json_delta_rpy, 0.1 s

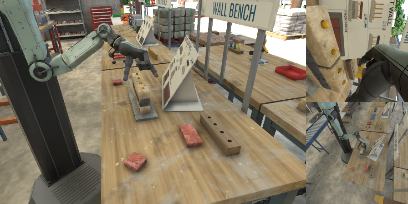R 481 265 1035, 62 -45 -64, 58 82 -2, 82, tips 19 -13 148, 20 125 148, 7 53 89, -13 48 80. Base. Camera 1064 -307 1359, -59 65 -49, 75 66 -4

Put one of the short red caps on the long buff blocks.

{"arm": {"position": {"x": 3.1, "y": -4.2, "z": 0.0}, "rotation": {"roll": 0.0, "pitch": 0.0, "yaw": 0.8}, "grip": 0.70, "index": {"index_x": -0.5, "index_y": -4.0, "index_z": 1.0}}}
